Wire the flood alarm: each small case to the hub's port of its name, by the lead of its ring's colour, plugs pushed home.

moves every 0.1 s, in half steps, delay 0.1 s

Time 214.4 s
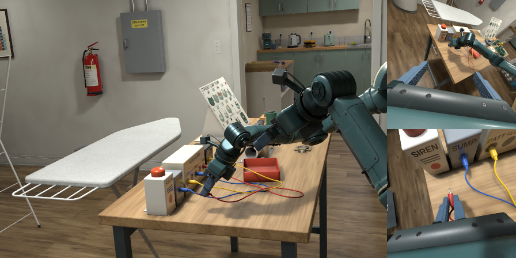C513 R497625579451585519538501592012e588590608 L541561493465554577580474555110e587583403

R461508493
R478504503500498500500
R491500505
hold
R500500500
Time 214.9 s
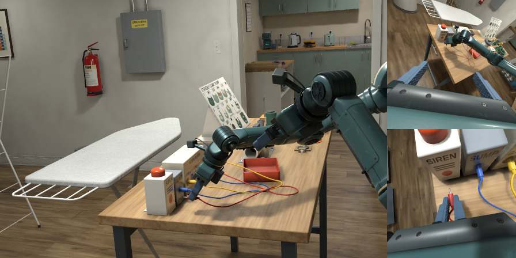C513 R489627578450585517533500595012e583587602 L541561493465554577580474554110e587583403

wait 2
R483504506
R465506514
R461506515
R467506512500500502500
R477506509
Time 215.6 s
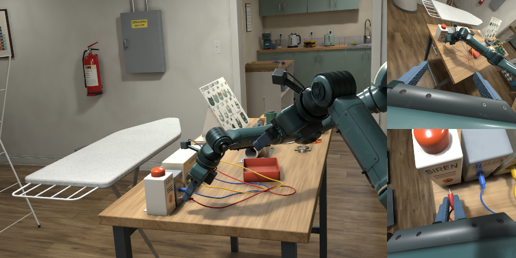C513 R483628580451585517533500594012e580585598 L541561493465554577580474554110e587583403

R485502506
R485500506
R487500506
R490500503
hold
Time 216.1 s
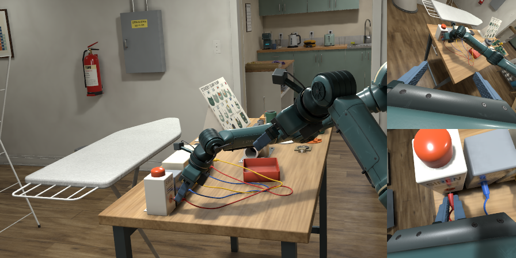C513 R478629582450585517533500595012e578583594 L541561493465554577580474554110e587583403

hold
hold
R491500505
R483500508
R481502508
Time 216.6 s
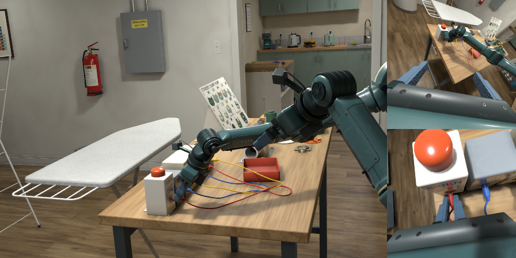C513 R477629582450585517533501595012e577582593 L541561493465554577580474554110e587583403

R479504509502500502500
R483504508
R485504508
hold
hold
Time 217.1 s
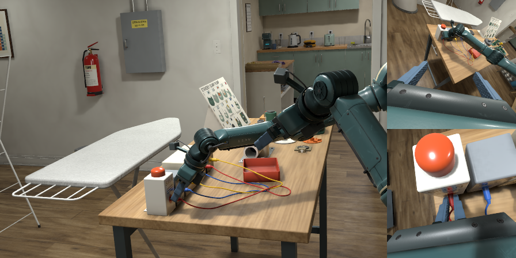C513 R476629582451586517533500594012e575580590 L542561493465554577580474554110e587583403

R495502505
R502500502
R504500502
hold
hold
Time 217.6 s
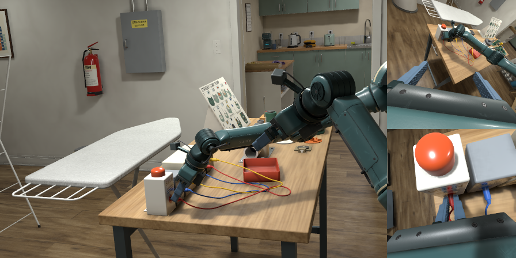C513 R476629582450585517532500595012e576582592 L541561493465554577580474554110e587583403

hold
R504500500500500500514
hold
hold
R500500500
hold
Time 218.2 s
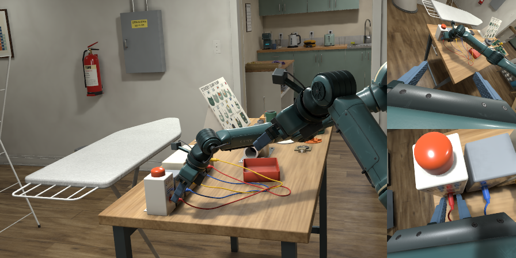C513 R477629582450585517532500595026e577582593 L541561493465554577580474554110e587583403

hold
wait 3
R500500498
hold
hold
hold
